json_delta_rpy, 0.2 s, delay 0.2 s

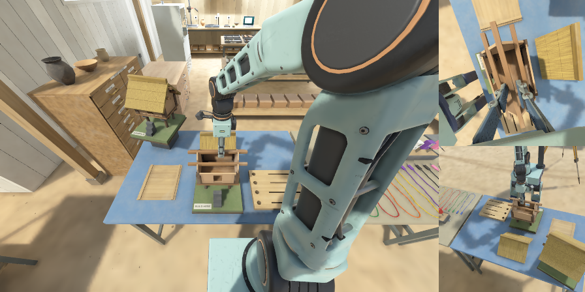R 418 128 247, 0 1 -100, 100 1 0, 24. Base. Head 0 47. Camera 0 135 721, 69 0 -73, 0 -100 0

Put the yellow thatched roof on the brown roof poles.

{"arm": {"position": {"x": -0.1, "y": 0.0, "z": 13.4}}}
